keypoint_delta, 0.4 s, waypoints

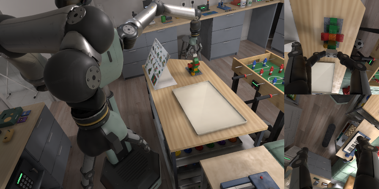R -120 346 215, 0 100 0, 72 0 69, 126, tips 0 -75 145, 23 74 147, 0 74 147, -23 74 147. L 317 658 1310, -1 100 -1, 99 1 16, 25, tips 0 22 144, 23 -86 142, 0 -21 146, -23 -78 144. Base. Camera 1631, -11 60 79, 99 17 0

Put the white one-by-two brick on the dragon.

R500499500501501500501501500 L501516501486499497514500502t500477490i500497498m500534483r500500500 B500500500
